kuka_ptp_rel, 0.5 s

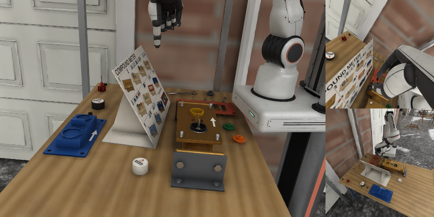R joints -15 8 98 -70 113 83, 532 -8 335, -1 0 -100, -19 -98 0, 7, tips 21 46 176, 22 87 178, 9 62 105, -14 57 93, -30 55 84. Torso joints 575. Base. Camera 647 993 516, -13 -91 -40, -99 12 6

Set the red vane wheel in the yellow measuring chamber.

PTP_REL {A1 12.21, A2 7.15, A3 -8.72, A4 1.17, A5 -9.03, A6 -7.34}
GRIP(7.1)
